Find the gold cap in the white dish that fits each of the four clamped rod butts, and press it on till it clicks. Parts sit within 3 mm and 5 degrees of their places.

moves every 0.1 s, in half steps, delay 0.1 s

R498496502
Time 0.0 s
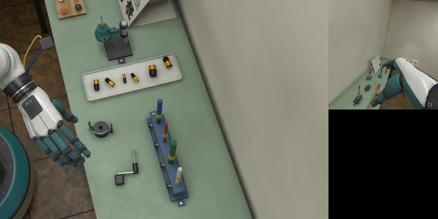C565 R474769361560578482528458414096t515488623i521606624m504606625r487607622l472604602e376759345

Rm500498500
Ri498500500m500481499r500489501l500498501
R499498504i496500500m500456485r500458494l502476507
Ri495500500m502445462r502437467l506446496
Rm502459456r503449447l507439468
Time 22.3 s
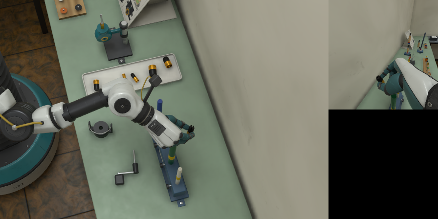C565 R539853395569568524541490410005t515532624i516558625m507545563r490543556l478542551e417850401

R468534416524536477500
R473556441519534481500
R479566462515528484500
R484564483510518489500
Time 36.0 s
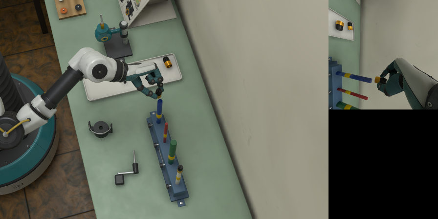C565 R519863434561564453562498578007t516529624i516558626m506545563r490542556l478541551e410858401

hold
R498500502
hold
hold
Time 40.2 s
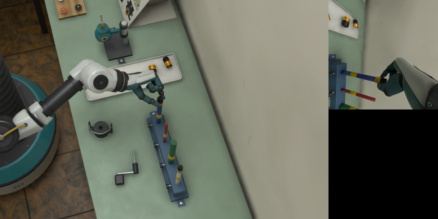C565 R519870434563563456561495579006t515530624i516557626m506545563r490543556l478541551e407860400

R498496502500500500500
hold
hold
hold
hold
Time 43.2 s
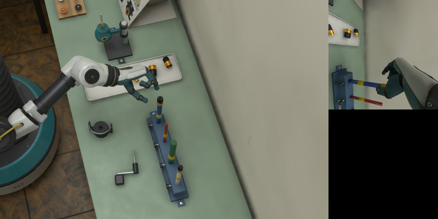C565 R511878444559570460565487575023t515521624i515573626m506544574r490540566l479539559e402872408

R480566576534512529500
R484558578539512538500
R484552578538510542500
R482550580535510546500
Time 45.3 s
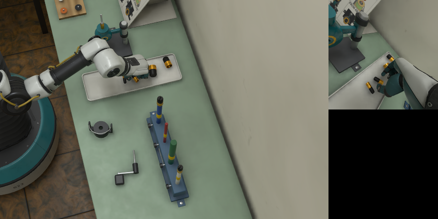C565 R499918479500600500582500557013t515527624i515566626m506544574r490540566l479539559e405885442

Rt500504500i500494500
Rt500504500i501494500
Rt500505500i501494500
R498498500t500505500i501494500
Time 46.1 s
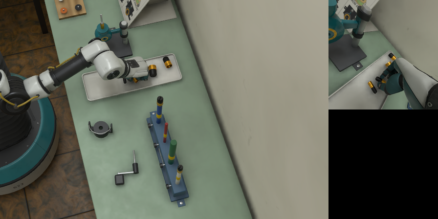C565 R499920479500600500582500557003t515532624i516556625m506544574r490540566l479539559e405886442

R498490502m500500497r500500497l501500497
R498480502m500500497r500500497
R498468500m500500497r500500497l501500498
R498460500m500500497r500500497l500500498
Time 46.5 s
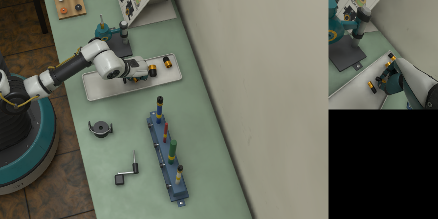C565 R499918479500600500582500557001t515534624i516556625m506544570r490540562l479539556e405885442

R498460502
R498466502m500500497r500500497l500500498
R498478502
Rm500500497r500501498l500501498
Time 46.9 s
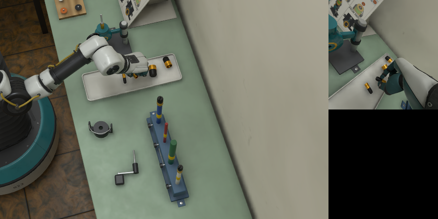C565 R499911479500600500582500557001t515534624i516556625m506544567r490540559l479540554e407884441

hold
Rm500500497r499501499l500501499
hold
R494496497498498502500t502512496m500501498r500501499l500501499
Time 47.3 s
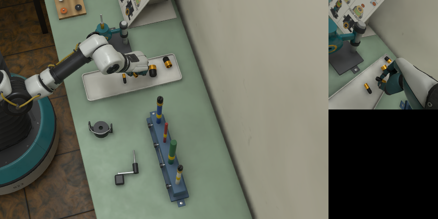C565 R499911479500600500582500557002t515534624i516556625m506544563r490541557l479541552e407884441

R489492490493496505500
R485490481483490507500
R479490477472484510500r499501499
R478490474462476508500
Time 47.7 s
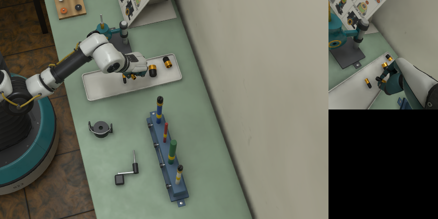C565 R496910475495599488578511562002t515534624i516556625m506545562r490542556l478541551e409883442

R476486470454468507500
R477486466448462506500
R479484466448458506500
R482484469453456505500
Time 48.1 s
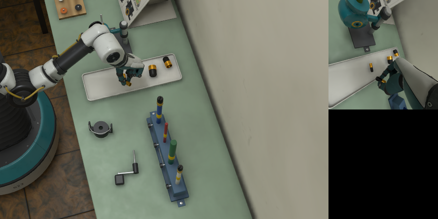C565 R492907467498589455560537571002t515534624i516556625m506545562r489542556l478542551e410883450

R484482469453454505500
R485484467455452505500
R487482468457452505500
R489480466457450504500
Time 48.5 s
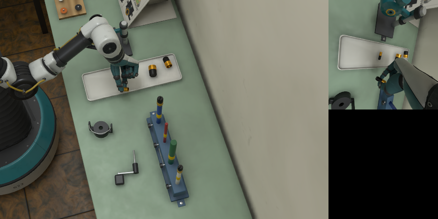C565 R490904459515571431533562571002t515534624i516556625m506545562r489542556l478542551e409884455

R491480466457450504500
R493480467459450506500
R495478467461448506500
R495476465461448504500
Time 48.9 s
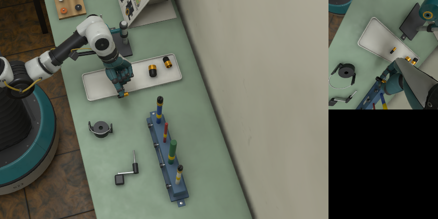C565 R490899452540550424507582557002t515534624i516556625m506545562r489542556l478542551e405887456

R498476463459448502500
R500474464459450502500
R502474464461450502500
R504474462459450502500
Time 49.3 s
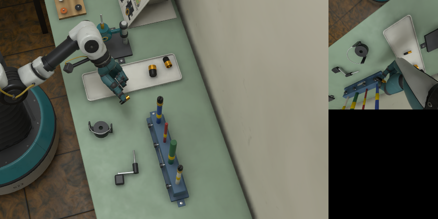C565 R491894445567531432488594531002t515534624i516556625m506545562r489542556l478542551e399889450

R506474460459448502500
R510472463457450502500
R512470463457452502500
R514470464456452499500
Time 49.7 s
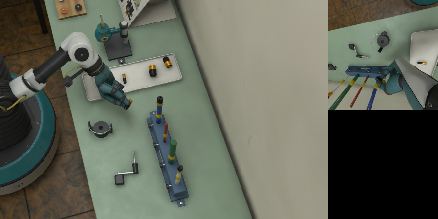C565 R494888437587514454482598496002t515534624i516556625m506545562r489542556l478542551e394890438

R514470464456454497500
R516470464454456497500
R520468463452456495500
R524468465450458494500
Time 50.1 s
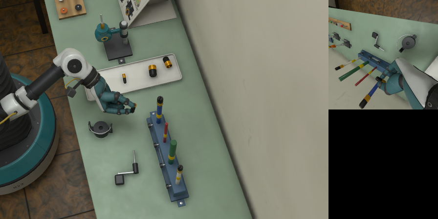C565 R499882430598502482491591459002t515534624i516556625m506545562r489542556l478542551e389885420

R526466465448460494500
R529466466449462492500
R531466466447466492500
R535466467445470490500
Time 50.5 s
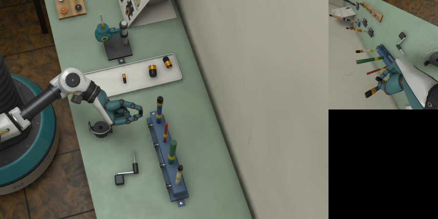C565 R505876424599496510510569429002t515534624i516556625m506545562r489542556l478542551e389872400

R539466468443472487500
R541466470443474487500
R545468472441478487500
R544472476443482487500
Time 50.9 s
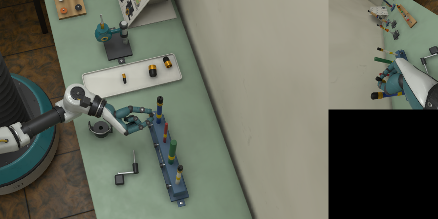C565 R514869418595496531530533411002t515534624i516556625m506545562r489542556l478542551e392860391

R542478480449486488500
R535486485459492488500
R528496490471496490500
R517504495484498496500
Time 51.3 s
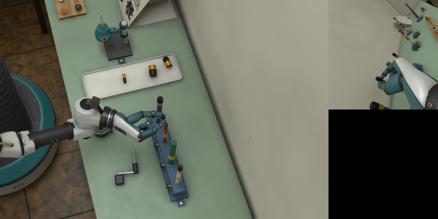C565 R522867415592499538538502408002t515534624i516556625m506545562r489542556l478542551e396861393

R506504499
R500502500
R498498502500500498500
hold
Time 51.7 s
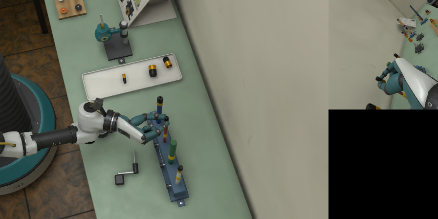C565 R523868414592499539539500408002t515534624i516556625m506545562r489542556l478542551e396862395

hold
hold
R500498502502500500500t502520493i504480491m500499501
R500502500504500503500t503529487i506470484
R500506500504500503500t503530487m500500501
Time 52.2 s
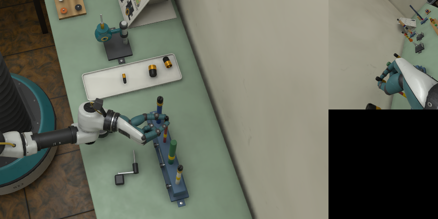C565 R523869414592499539539501408001t515534624i516556625m506545563r489542556l478542551e396862395

R498506500t504530486i506470484
R498506502m500501500r500501500
R498508502m500500499
R500508502
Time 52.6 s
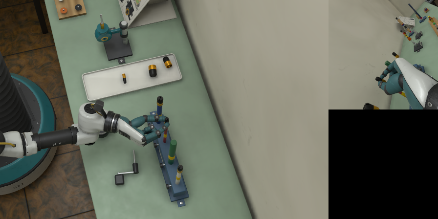C565 R523871414592499539539502408000t515535624i516555625m507545563r490543556l478542551e396864396

R500508502
R500508502
R500508502
R502508502
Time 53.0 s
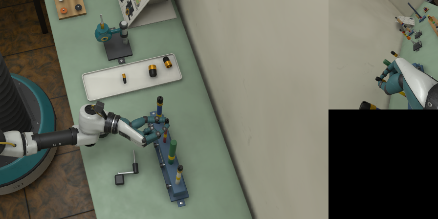C565 R523874414592499539539502408000t515535624i516556625m507545563r490543556l478542551e396865397

R502508502
R502510502
R502510502
R502514502
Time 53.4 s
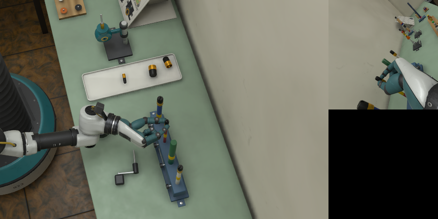C565 R523875414592498538538502408000t517535624i517556625m507545563r490543556l478542551e396866399

R502518502
R502520502
R502500502500500500500
R504496503500500502500
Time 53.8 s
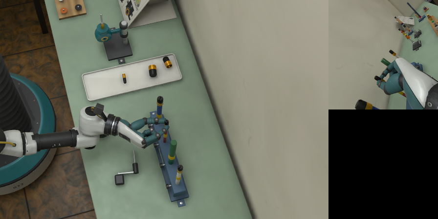C565 R523875414592498538538502408000t519535624i517555625m507545562r490543556l478542551e396867399

R503496505
hold
hold
hold
R503492505500500502500t500530486
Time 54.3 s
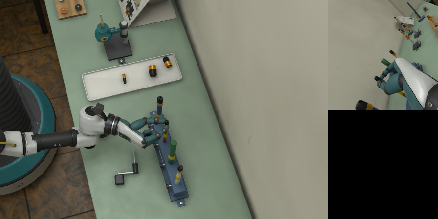C565 R523875414592499538538502408000t518535624i517555625m507545562r490543556l478542551e396866398

R503488505
hold
hold
R500496502
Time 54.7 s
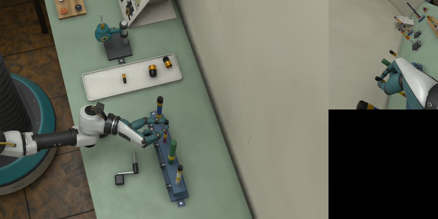C565 R523875414592500538538502408000t517535624i516555625m507545562r490543556l478542551e396866398

hold
hold
hold
R500496502
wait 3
Rt500528488i506471485
R500494502t500514495i503486494
R503492505t500499500i500501500
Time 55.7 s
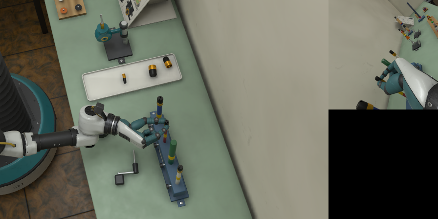C565 R523875414592499538538502408001t517534624i516555625m507545562r490543556l478542551e396866398

R503490505t500498500i499502500
Rt500496500i499504500
Rt500490500i499513500m500499503r500499502l500499501
Rt499480500i499523499m500499504r500498504l501497503
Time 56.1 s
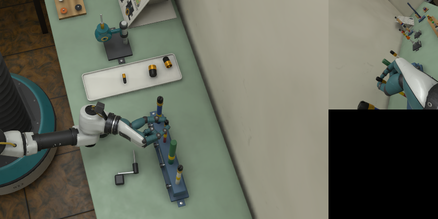C565 R524874414592499538538502408009t516529624i516561625m507545563r490543557l478541551e396866398

Rt499486500i499518500m500497506r500498507l501498505
Rt499493500i500509500m500499507l500499503
Rm500500506l500500502
Ri500499500m500501505r500500502l500500502
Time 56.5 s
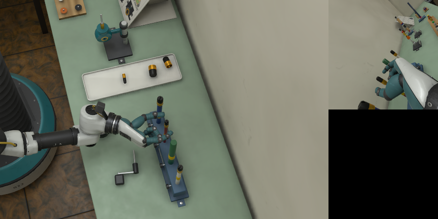C565 R524874414592499538538502408030t515516624i515578625m507543571r490541563l478539556e396866398

Rr500500502
Rr500500502l501500502
Rl501500502
R496494501r500499501
R488490498
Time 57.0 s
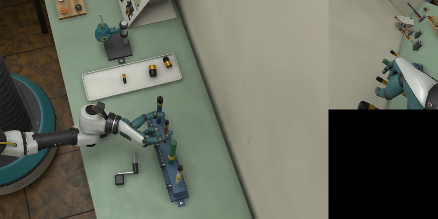C565 R523874414592499538538502408030t515516624i515578625m507543574r490541566l479539559e396866398

R479482493500500502500l500500501
R469478491509506505500
R461480490521512509500
R458488494535520511500
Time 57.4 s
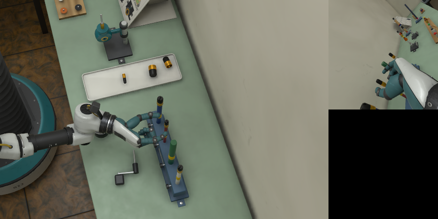C565 R518871412594500535534510407030t515516624i515577625m507543574r490540566l479539560e393858391

R460492498547528513500
R465500503553532512500
R469504507553536508500
R476506511554538504500
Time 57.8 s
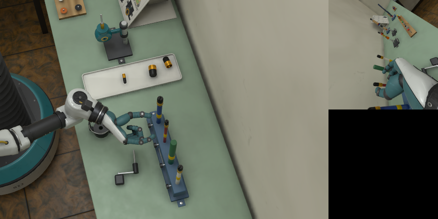C565 R511871411599499513512545411030t515516624i515577625m507543574r490540566l479539560e392859391

R482506513552540502500
R485508518551542500500
R487510520547544497500
R488510523545544495500
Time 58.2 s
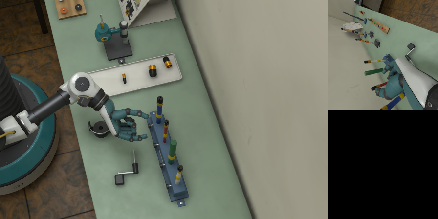C565 R507874413599500484489574433030t515516624i515577625m507543574r490540566l479539560e396874406

R492510525546546493500
R496512528544548493500
R497512530544548491500
R499512532540548488500
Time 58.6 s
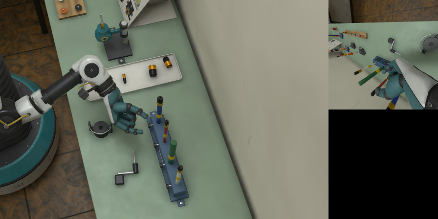C565 R506877417588505452477591466030t515516624i515577625m507543574r490540566l479539560e404881426

R501512533539550486500
R503514535539550484500
R505512535539550484500
R507512535537550483500
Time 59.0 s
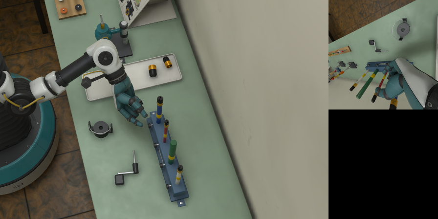C565 R506881423567514427481598501030t515516624i515577625m507543574r490540566l479539560e413880442

R508512538535550481500
R508514540536548479500
R510514542536548479500
R513514545536550479500
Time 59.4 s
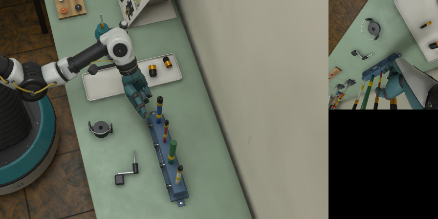C565 R508885430540527412501595530030t515516624i515577625m507543574r490540566l479539560e421875452

R515514547536550479500
R515514549536548477500
R515512549538548477500
R516514551538546477500
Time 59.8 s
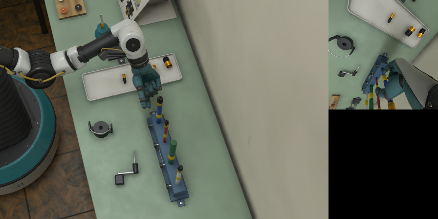C565 R510889440514546412529583548030t515516624i515577625m507543574r490540566l479539560e427869459

R518514553540546478500
R519516558540546476500
R521514560542544476500
R521516564544542478500
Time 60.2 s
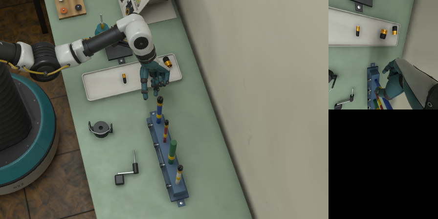C565 R514894453496569427558560554030t515516624i515577625m507543574r490540566l479539560e430865463

R522516568546540479500
R523518574548538477500
R524520581550536477500
R527522587552532480500
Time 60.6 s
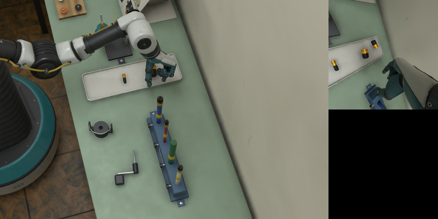C565 R520900469492590456580532550030t515516624i515577625m507543574r490540566l479539560e430865464

R530524594553528482500
R527526589549522485500
R524526583543518486500
R518524566532512491500
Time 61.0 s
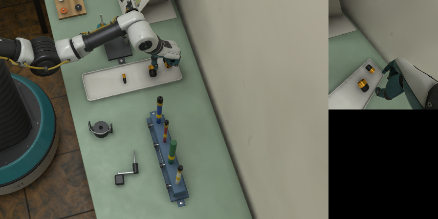C565 R526906489497600491591507542030t515516624i515577625m507543574r490540566l479539560e428866468

R511522544519506493500
R506516527509502495500
R500508512
R499500504
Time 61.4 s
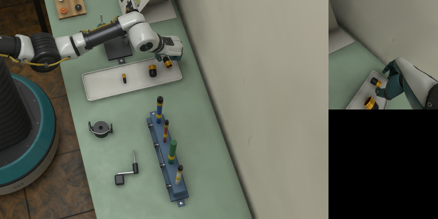C565 R528910496500600500592500540030t515516624i515577625m507543574r490540566l479539560e428865470

hold
hold
R496498499t500501500i500499500
R494508499t500505500i500495500
R492520497502500498500
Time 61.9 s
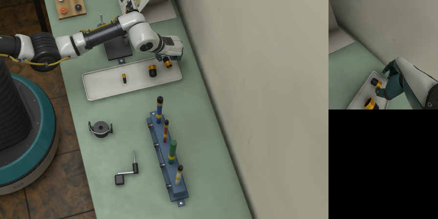C565 R528911495500600500592500540029t515516624i515577625m507543574r490540566l479539560e428866470

R494528497t500504500i500495500
R494530497t500504500i500496500
R496522501i500496500
R496518501t500504500i500495500
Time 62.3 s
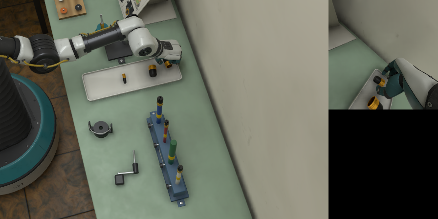C565 R528917495500600501592499540020t515522624i515571625m507543574r490540566l479539560e427867470

Rt500504500i500495500
R498500500t500504500i500495500
Rt500504500i500495500
Rt499504500i500495500
